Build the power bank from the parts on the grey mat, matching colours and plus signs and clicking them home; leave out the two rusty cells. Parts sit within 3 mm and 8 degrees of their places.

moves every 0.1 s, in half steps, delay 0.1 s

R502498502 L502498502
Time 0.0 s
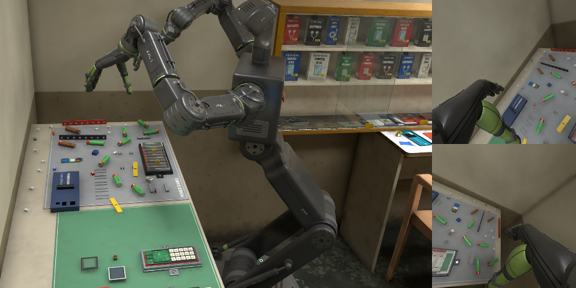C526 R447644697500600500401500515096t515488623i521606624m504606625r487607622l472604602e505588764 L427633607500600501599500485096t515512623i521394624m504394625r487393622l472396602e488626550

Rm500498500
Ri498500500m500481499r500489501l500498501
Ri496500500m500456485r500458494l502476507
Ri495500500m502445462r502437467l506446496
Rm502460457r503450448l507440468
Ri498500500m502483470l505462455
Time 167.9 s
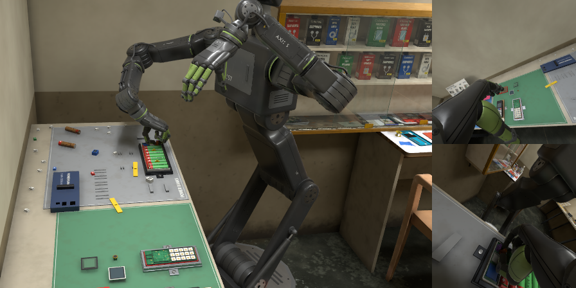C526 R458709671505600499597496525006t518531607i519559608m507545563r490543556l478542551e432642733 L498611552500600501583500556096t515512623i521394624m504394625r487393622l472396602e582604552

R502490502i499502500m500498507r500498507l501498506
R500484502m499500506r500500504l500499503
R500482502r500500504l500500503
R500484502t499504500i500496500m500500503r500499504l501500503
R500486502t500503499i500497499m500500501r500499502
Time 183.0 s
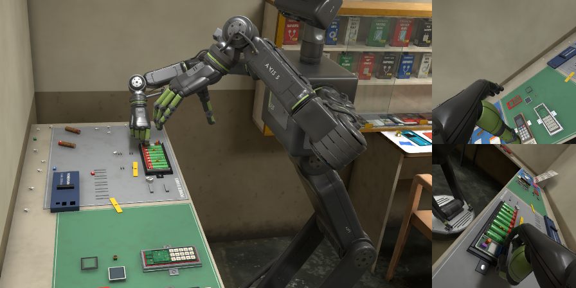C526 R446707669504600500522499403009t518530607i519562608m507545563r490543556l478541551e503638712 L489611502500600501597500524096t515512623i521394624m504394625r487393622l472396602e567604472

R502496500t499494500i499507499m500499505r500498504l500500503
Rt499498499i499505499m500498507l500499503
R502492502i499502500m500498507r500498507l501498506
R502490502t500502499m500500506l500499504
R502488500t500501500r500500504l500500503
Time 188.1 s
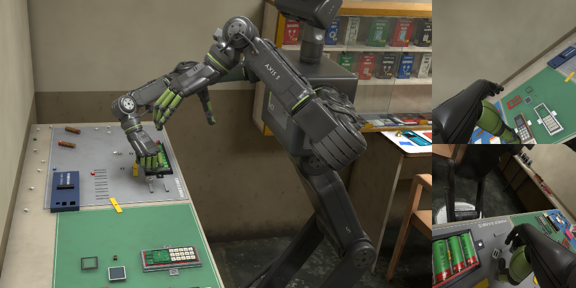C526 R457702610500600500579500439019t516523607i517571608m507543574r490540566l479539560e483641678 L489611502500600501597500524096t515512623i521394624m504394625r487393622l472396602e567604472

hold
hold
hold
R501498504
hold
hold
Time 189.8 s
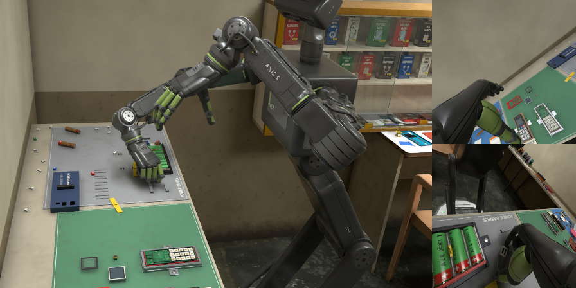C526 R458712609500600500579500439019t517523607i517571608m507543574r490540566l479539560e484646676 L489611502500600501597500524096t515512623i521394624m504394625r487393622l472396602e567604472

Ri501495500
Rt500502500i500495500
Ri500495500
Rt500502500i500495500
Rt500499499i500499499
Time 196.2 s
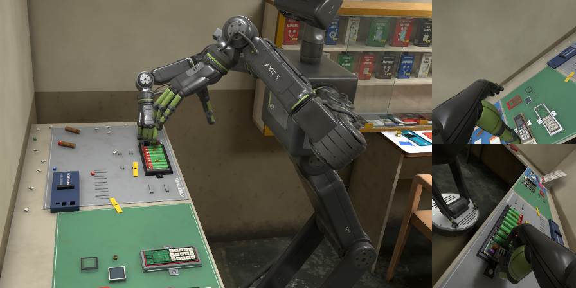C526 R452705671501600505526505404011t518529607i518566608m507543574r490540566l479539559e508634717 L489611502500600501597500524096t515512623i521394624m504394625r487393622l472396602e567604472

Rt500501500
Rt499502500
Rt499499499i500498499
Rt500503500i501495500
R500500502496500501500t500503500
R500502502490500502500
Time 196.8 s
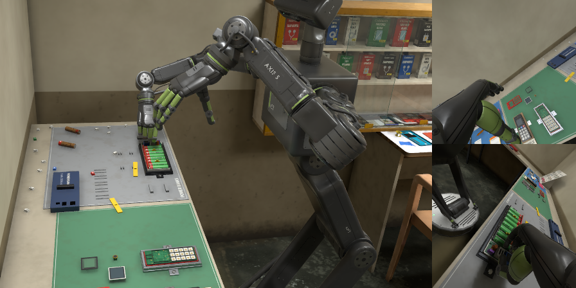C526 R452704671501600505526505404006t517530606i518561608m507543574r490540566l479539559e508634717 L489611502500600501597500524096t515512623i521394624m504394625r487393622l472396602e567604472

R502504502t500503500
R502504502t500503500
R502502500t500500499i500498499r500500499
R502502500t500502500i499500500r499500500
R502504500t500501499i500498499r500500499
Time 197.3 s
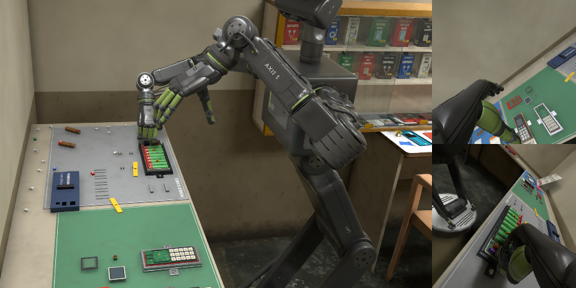C526 R452706671500600501526501403000t517535606i519557608m507543574r490540566l479539559e509635717 L489611502500600501597500524096t515512623i521394624m504394625r487393622l472396602e567604472

R502504502t501503498i501497498m500500497r500501498l500501498
R502506502t500501500i500501500m499500500r500500501l500500501
R505510503t500500501r500500501l500500501
R505512505t500499502i499504502m500500502
R505514505t500498502
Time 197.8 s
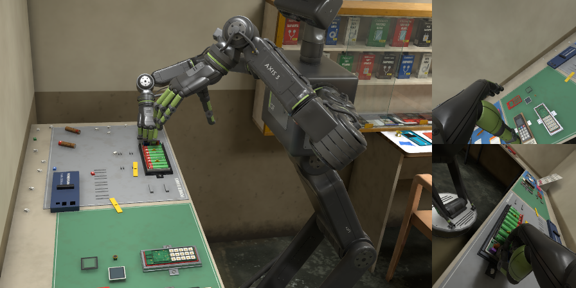C526 R452707672500600501526501403000t518538605i519555606m506543573r490540566l479539560e509635717 L489611502500600501597500524096t515512623i521394624m504394625r487393622l472396602e567604472

Ri499504503
Rt500497502i499504504
Rt500497503i499505505
Ri498505505
Rt500492504i498510505
R505508503t500490504i497511505
R504502499t500490503i497512505
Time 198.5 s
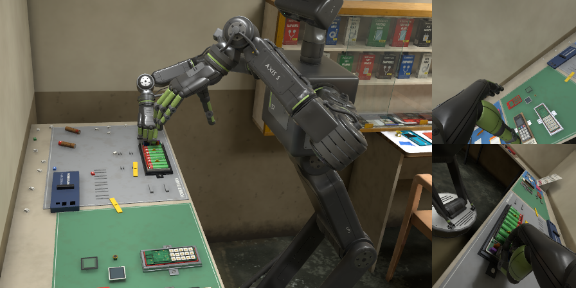C526 R452707672499600500526500403000t517538605i519556606m507543574r490540566l479539560e509635717 L489611502500600501597500524096t515512623i521394624m504394625r487393622l472396602e567604472

R502498498t500491502i497511504
R502492498
R502482498t500500499i498506503
R501472494t500499498i499504499
R500468480498508500500i501499497
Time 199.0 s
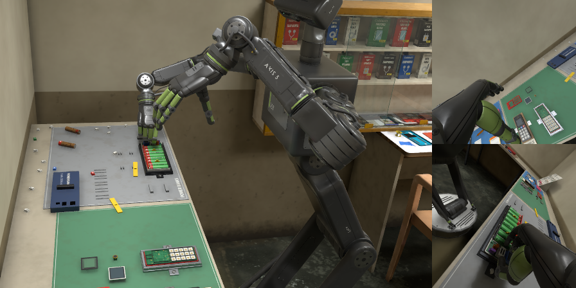C526 R452705671500600501526501403014t517527608i516569611m507543574r490540566l479539560e509635718 L489611502500600501597500524096t515512623i521394624m504394625r487393622l472396602e567604472

R497472458498516500500i501498497
R491484430500526500500e490492494
R487494403500536500500
R483498377500548502500i500499500
R481498357500554502500
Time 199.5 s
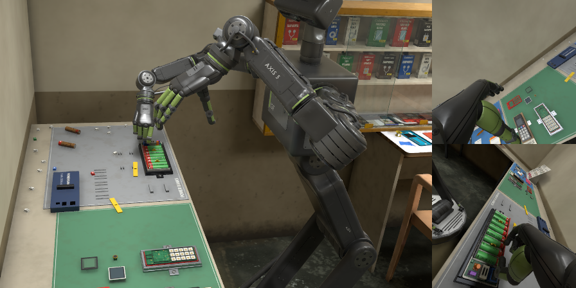C526 R450700657500600500507500400014t517526606i517568608m506543574r490540566l479539560e507633716 L489611502500600501597500524096t515512623i521394624m504394625r487393622l472396602e567604472

R480498355500554502500
R482498363498552502500
R483498368498552502500
R483498368498552502500e449536419
R481498365500552502500e451552400
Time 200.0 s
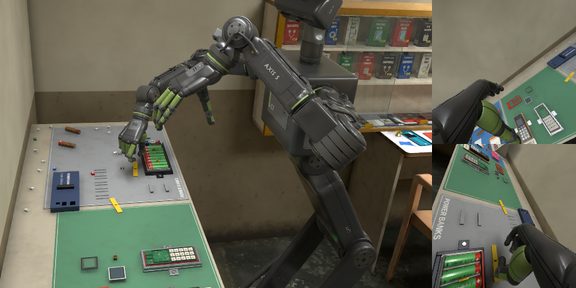C526 R444700620500600501459501409014t517526606i517567608m506543574r490540566l479539560e495637703 L489611502500600501597500524096t515512623i521394624m504394625r487393622l472396602e567604472

R479500357500556502500e452554375
R477500358500556502500e457542362
R480498371498552502500e468528364
R486502397500542502500
R490518428500530502500
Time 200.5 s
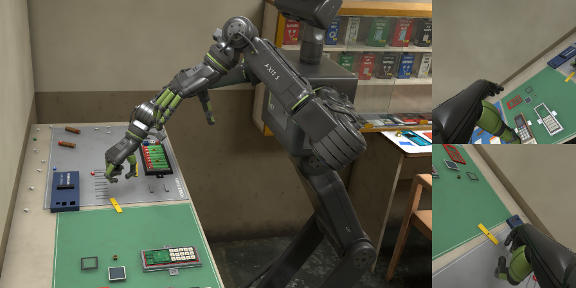C526 R439700582501600500422500438014t517526606i517567608m506543574r490540566l479539560e483648671 L489611502500600501597500524096t515512623i521394624m504394625r487393622l472396602e567604472

R494528456500520502500
R498520482500510502500
hold
hold
hold
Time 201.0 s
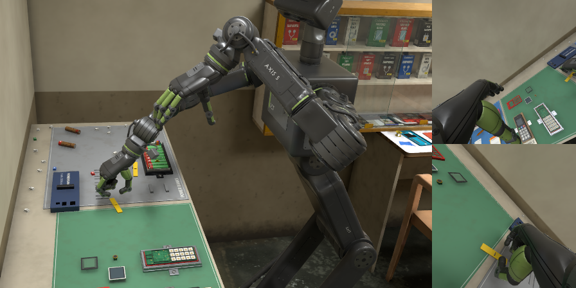C526 R437705571500600500413500452014t517526606i517567608m506543574r490540566l479539560e483651657 L489611502500600501597500524096t515512623i521394624m504394625r487393622l472396602e567604472

hold
hold
R501498504
hold
hold
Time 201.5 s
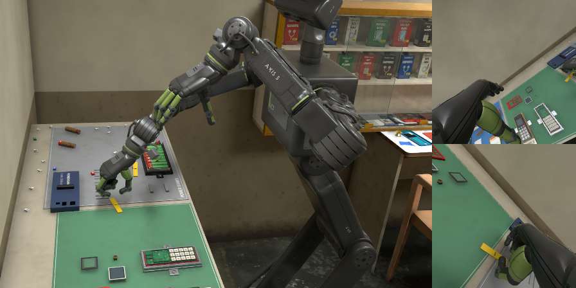C526 R437705571500600500413500451014t517526606i517567608m506543574r490540566l479539560e483651657 L489611502500600501597500524096t515512623i521394624m504394625r487393622l472396602e567604472

hold
R502512502500502500500
R504526499
R506532499
R502532502
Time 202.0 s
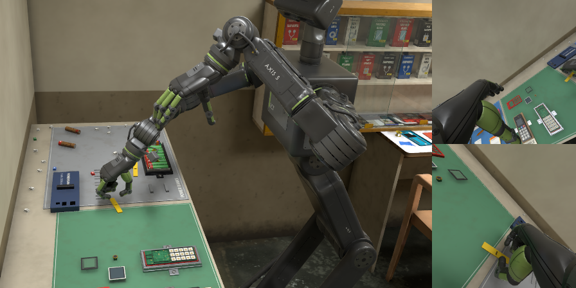C526 R437708571500600500412500452014t517526606i517567608m506543574r490540566l479539560e483653656 L489611502500600501597500524096t515512623i521394624m504394625r487393622l472396602e567604472

R500526502
R500516502
R503510503
R502506502t500505500i500495500
R500502502
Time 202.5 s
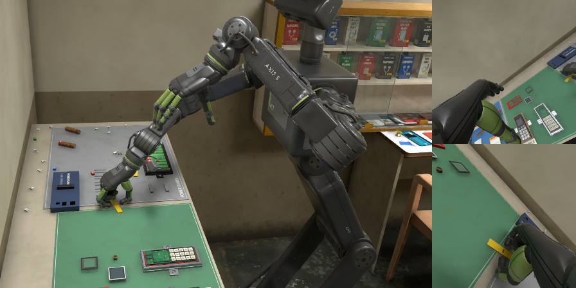C526 R437714570500600501412500452014t517526606i517567608m506543574r490540566l479539560e485656655 L489611502500600501597500524096t515512623i521394624m504394625r487393622l472396602e567604472

Ri500495500
Ri500495500
Rt500501500
Rt500502500i500495500
Rt500503500i500495500
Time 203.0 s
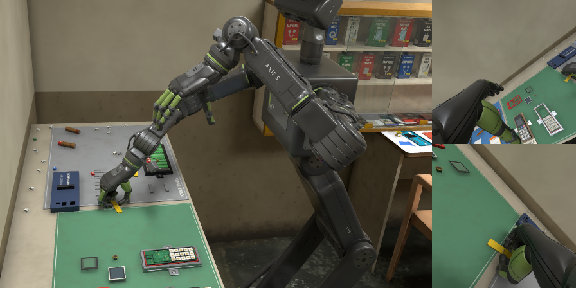C526 R437714570500600500412500452005t517531606i518560608m507543574r490540566l479539560e485656655 L489611502500600501597500524096t515512623i521394624m504394625r487393622l472396602e567604472

Rt500499500i500499500
Rt501502499i501498499m500500499r500500499l500500499
Rt501504498i501496498m500500497r500500497l501500497
hold
Rt500504498i500495498m500500497r500500497l501501497
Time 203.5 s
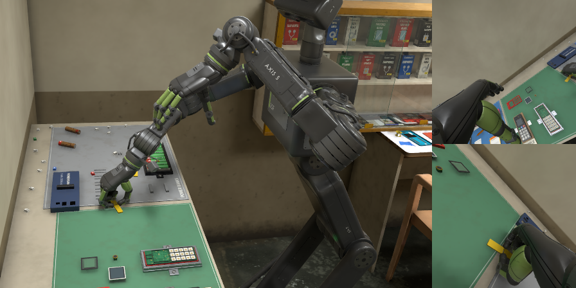C526 R437714570500600500412500452003t518533606i519558608m507543572r490540564l479539558e485656655 L489611502500600501597500524096t515512623i521394624m504394625r487393622l472396602e567604472

Rm500500497r500500497l501500497
Rm500500497r500500497l500500498
Rm500500497r500500497l500500498
R503496503
R503470503t500503499i501495498m500500497r500501497l500501498
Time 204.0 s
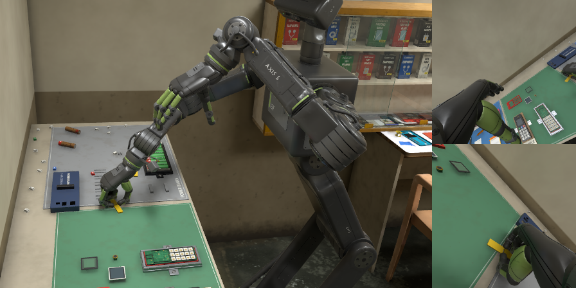C526 R437714570500600500412500452002t518534606i518558608m507543568r490540560l479540554e485656655 L489611502500600501597500524096t515512623i521394624m504394625r487393622l472396602e567604472

R500442502e485470505
R500426502m500500497l500501498
R500430502m500501498r500501498
R502454502
R502484502500500498500
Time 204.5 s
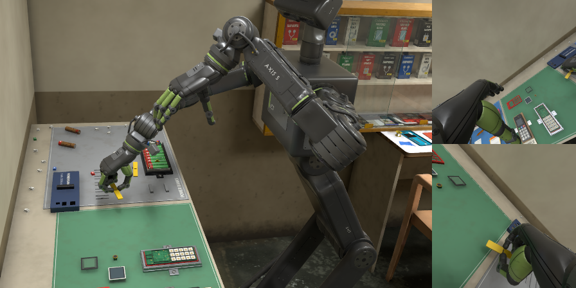C526 R437700570499600500412500452002t518533606i518558608m507544564r490541557l478541552e482650657 L489611502500600501597500524096t515512623i521394624m504394625r487393622l472396602e567604472

Rr499501500l500501500
R500498502
B499499499
B493495489
B483489472
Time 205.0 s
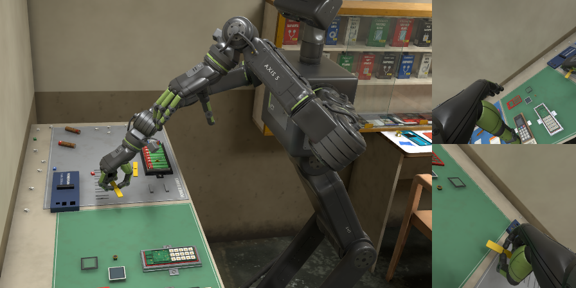C526 R437700571500600500412501452003t518533606i518558608m507544564r490542556l478542551e482649657 L489611502500600501597500524096t515512623i521394624m504394625r487393622l472396602e567604472

B473483456
B469481450
B471482455
B481488470
R495502489500500500500 B493495488
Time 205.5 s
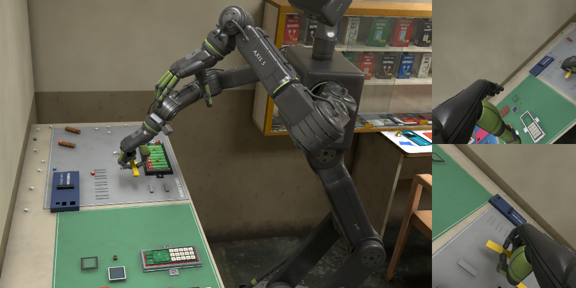C526 R447699607500600500406500467003t518533606i518558608m507544564r490542556l478542551e501649682 L488610532499600500600501508096t515512623i521394624m504394625r487393622l472396602e559603486

hold
hold
hold
hold
hold
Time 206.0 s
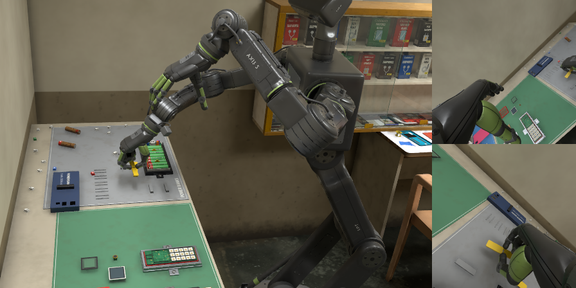C526 R445700606501600500405501468003t518533606i518558608m507544564r490542556l478542551e504649684 L485612529501600501600499507096t515512623i521394624m504394625r487393622l472396602e557604488

hold
hold
hold
hold
R517498533500502500500
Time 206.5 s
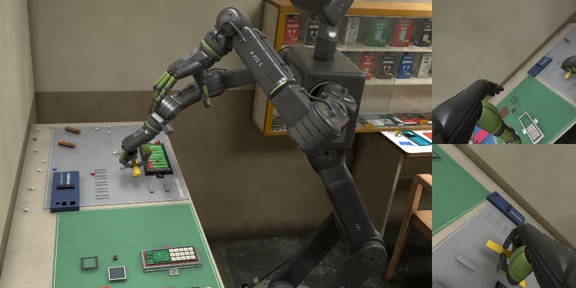C526 R446700607500600500405500468003t518533606i518558608m507544564r490542556l478542551e504649684 L486611530500600501600500507096t515512623i521394624m504394625r487393622l472396602e558604488

R536496570500506500500
R551498601500508500500 L506494509
R560500614500508500500
R553508603500506500500e545496594
R542516579500506500500
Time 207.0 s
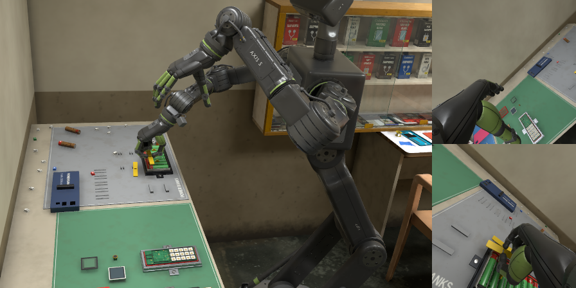C526 R457700629500600500404500473003t518533606i518558608m507544564r490542556l478542551e512650704 L486611531500600501600500507096t515512623i521394624m504394625r487393622l472396602e558604488

R524520542
R507518513
R500510502
hold
R502498502
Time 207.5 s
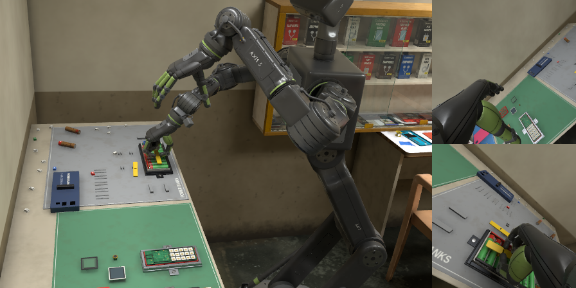C526 R461704636500600500403500475003t518533606i518558608m507544564r490542556l478542551e518651713 L486611531500600501600500507096t515512623i521394624m504394625r487393622l472396602e558604488

hold
R502498502498500498500
R500504502489506494500
R501510504481510490500
R501510504486506493500
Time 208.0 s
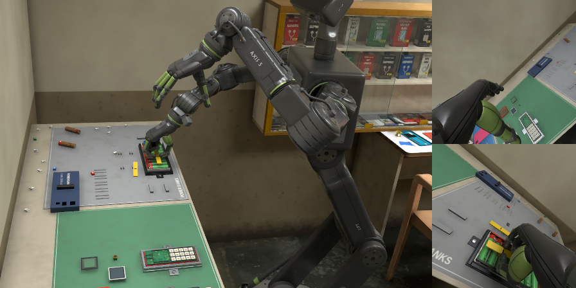C526 R461705636503600495403501478003t518533606i518558608m507544564r490542556l478542551e518651714 L486611531500600501600500507096t515512623i521394624m504394625r487393622l472396602e558604488

R502506502
R502506502498500500500
R502506500
R502504502
R502506502i500497499
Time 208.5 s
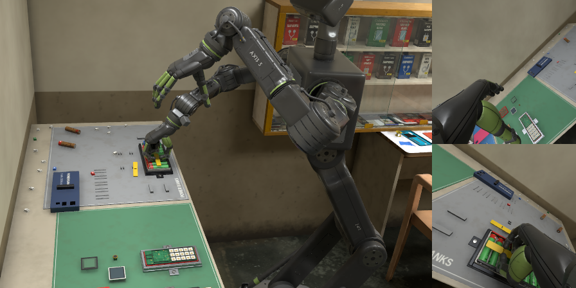C526 R461707636505599490402502479003t517534606i518558608m507544564r490542556l478542551e520653715 L486611531500600501600500507096t515512623i521394624m504394625r487393622l472396602e558604488

Rt500501500i500499500
Rt500499500i500501499
R502502502t500496501i500503499
Rt500494501i500505499
Rt500493502i499507500m500499505r500500502l500498503
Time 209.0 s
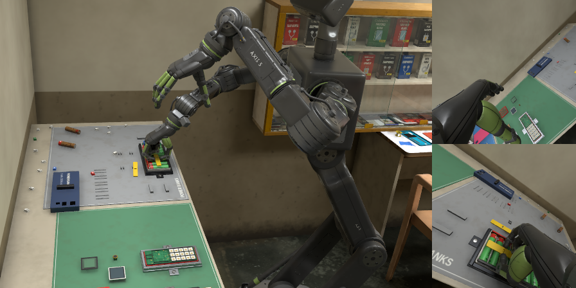C526 R461708636505599490402502479006t517531606i518561607m507544564r490542556l478542551e520653714 L486611531500600501600500507096t515512623i521394624m504394625r487393622l472396602e558604488

Rt500498500m500499507r500498506l500499503
Ri499505501m500499507r500500505l501498505
Rm500500505r500500502l500500503
Rm500500504r500500502l500500503
R502496502r500500502l500500502
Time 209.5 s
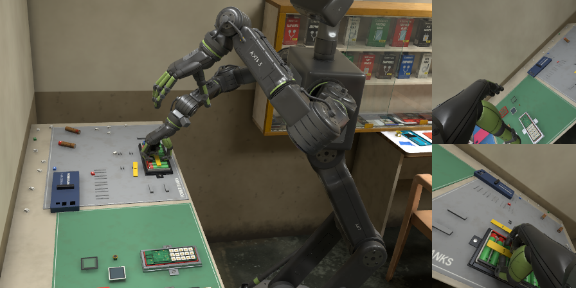C526 R461708636504599490402502479012t517528607i517567608m507543572r490541562l478540557e520653714 L486611531500600501600500507096t515512623i521394624m504394625r487393622l472396602e558604488

hold
R500494502i500499501r500500502l501500501
R500486502i500498500l501500501
R504480501502500500500
R520482500515494493500r500499501l500499501
R533490499524490487500
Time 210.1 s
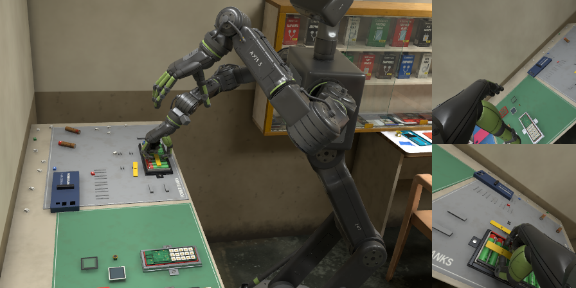C526 R461706636505599490402503479012t517528607i517566608m507543574r490541565l479540559e520652715 L486611531500600501600500507096t515512623i521394624m504394625r487393622l472396602e558604488

R527504500518492488500r500499501
R513514501
R505520503
R505522503
R509528502e502506498
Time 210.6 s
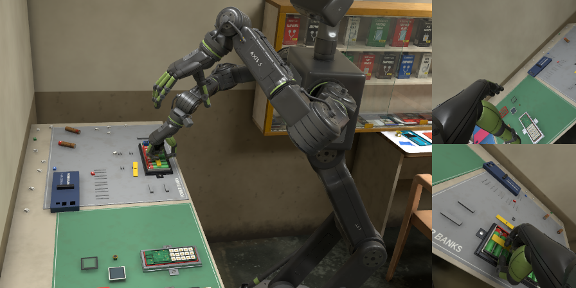C526 R466706636511599502404512475011t517528607i518565606m507543574r490540566l478539560e517651712 L486611531500600501600500507096t515512623i521394624m504394625r487393622l472396602e558604488

R511532504
R511530504i499503505
hold
Ri498505507
Ri498506508
R513522503i498507509
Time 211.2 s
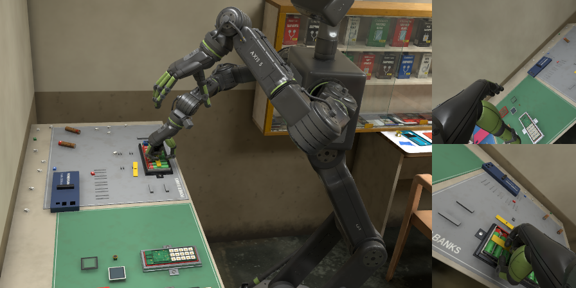C526 R465707636509600501404509475010t517528607i518563603m507543574r490540566l478539560e517651712 L486611531500600501600500507096t515512623i521394624m504394625r487393622l472396602e557604488

R513496503
R513464503i498508509
R507438503
R500426502i500499499
R503452503i501496495
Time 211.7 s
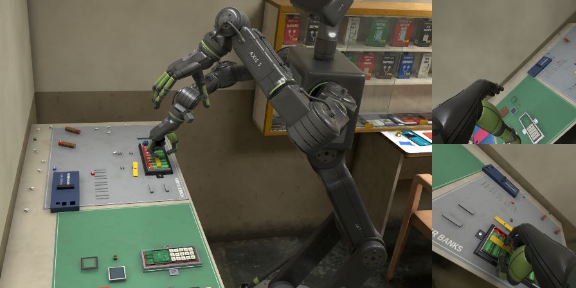C526 R466700636512599502404512475014t517528607i516570613m507543574r490540566l478539560e516648713 L486611531500600501600500507096t515512623i521394624m504394625r487393622l472396602e557604488

R505482503i501496495
R502496502
hold
hold
hold
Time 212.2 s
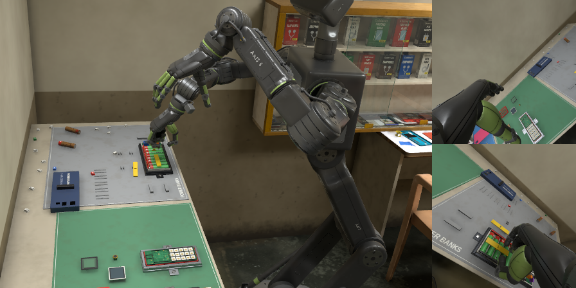C526 R467694637512599503404513475011t517528607i517566608m507543574r490540566l478539560e515646713 L486611531500600501600500507096t515512623i521394624m504394625r487393622l472396602e558604488

Rt500500501i500501502
Rt500494508i498509510
Rt500480516i497524516
Rt499468515i498531513
Rt500468508i500525505
Rt499480501i501513500
